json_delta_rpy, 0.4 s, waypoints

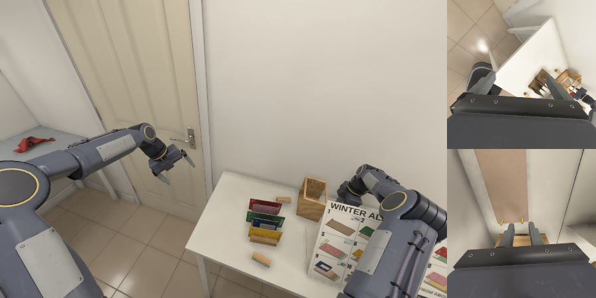R 542 -537 62, 4 14 -99, -95 31 0, 30. L 558 174 269, 14 -39 -91, 39 -82 41, 110. Base. Camera 60 -1 774, 79 0 -61, 0 -100 0

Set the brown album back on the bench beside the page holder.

{"right": {"position": {"x": 0.2, "y": 0.3, "z": 0.4}}, "left": {"position": {"x": 10.2, "y": -6.3, "z": -25.8}, "rotation": {"roll": 0.3, "pitch": -2.0, "yaw": -9.1}}, "base": {"forward": 0.0, "left": 0.1, "turn_left": 0.0}}
